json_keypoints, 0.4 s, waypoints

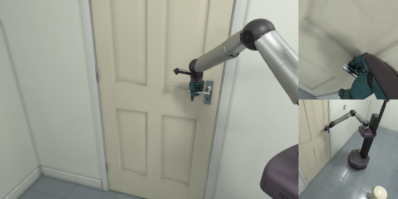R 736 -91 1000, 1 -3 -100, 71 -71 3, 50, tips 14 14 125, 21 79 125, 4 79 126, -12 80 122, -27 82 109. Camera -94 657 1467, 80 -44 -41, -49 -87 0
{"arm": {"points": [735.3, -87.4, 1120.1, 711.7, -66.4, 999.2, 761.0, -115.9, 1001.1], "thumb": [14.5, 14.5, 124.6], "index": [21.0, 79.5, 125.5], "middle": [4.0, 79.3, 125.6], "ring": [-12.4, 79.8, 121.8], "little": [-27.2, 82.3, 109.0]}}

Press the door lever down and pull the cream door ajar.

{"arm": {"points": [741.1, -76.9, 1051.4, 692.4, -81.0, 936.4, 742.3, -130.1, 938.3], "thumb": [14.6, 14.2, 124.7], "index": [21.0, 79.7, 125.9], "middle": [4.1, 79.4, 125.7], "ring": [-12.5, 79.7, 121.7]}}
